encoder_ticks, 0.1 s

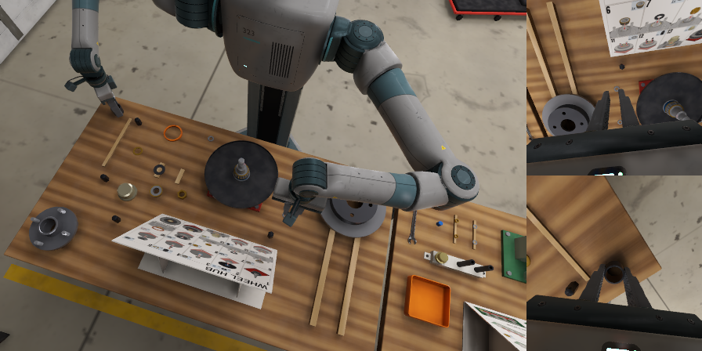R joints 103 112 -129 128 -111 73 -114, 252 -560 20, 0 0 -100, -70 -71 0, 39. L joints 85 44 -80 122 90 -98 78, 504 197 203, 0 0 -100, 0 -100 0, 20. Torso joints 786. Base. Camera 781 140 1044, -39 -6 -92, -29 96 6
3224,3321,583,3507,788,2879,749,39,3013,2554,1142,3439,3076,936,2931,20,786,0,0,2048

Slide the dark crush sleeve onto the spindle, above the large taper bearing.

3232,3286,620,3545,816,2922,807,29,3013,2554,1142,3438,3076,936,2930,20,786,0,0,2048
